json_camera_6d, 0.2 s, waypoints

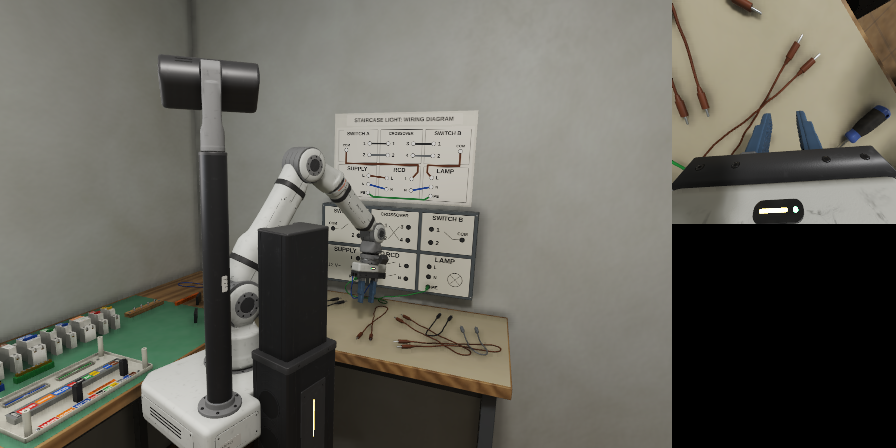R 100 252 1329, -10 99 -2, -86 -10 -49, 32. Base. Camera 556, 2 -99 -16
{"arm": {"position": [0.100, 0.252, 1.329], "rotation": [0.492, 0.036, -0.870, -0.864, -0.100, -0.493], "gripper": 0.032}, "base": [0.000, 0.000, 0.000]}

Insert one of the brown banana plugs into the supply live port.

{"arm": {"position": [0.092, 0.263, 1.300], "rotation": [0.175, -0.084, -0.981, -0.975, -0.154, -0.160], "gripper": 0.032}, "base": [0.000, 0.000, 0.000]}
